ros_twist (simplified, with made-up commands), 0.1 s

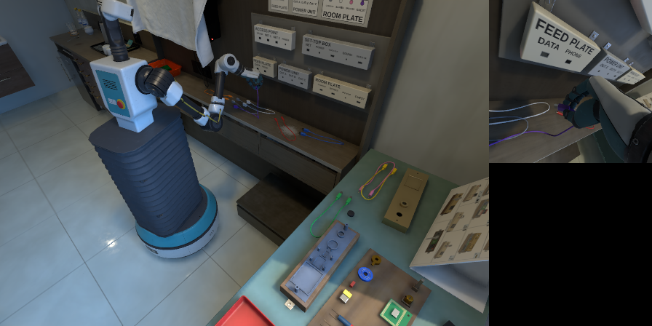R 501 -400 945, 18 -12 -98, 61 -76 21, 4, tips 15 36 124, 24 55 126, 6 55 125, -10 43 56, -22 42 51. Base. Camera -698 -1048 1643, 62 40 -68, 48 -87 -7

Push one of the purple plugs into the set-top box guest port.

twist: {linear: {x: -0.003, y: -0.094, z: 0.204}, angular: {x: -0.53, y: -0.45, z: -0.76}}
gripper: {position: 0.000}
thumb: {thumb_x: 0.000, thumb_y: 0.000, thumb_z: 0.000}
index: {index_x: 0.000, index_y: 0.000, index_z: 0.000}
middle: {middle_x: 0.000, middle_y: 0.000, middle_z: 0.000}
ring: {ring_x: 0.000, ring_y: 0.000, ring_z: 0.000}
little: {little_x: 0.000, little_y: 0.000, little_z: 0.000}
cmd_vel: {linear: {x: 0.000, y: 0.000}, angular: {z: 0.00}}
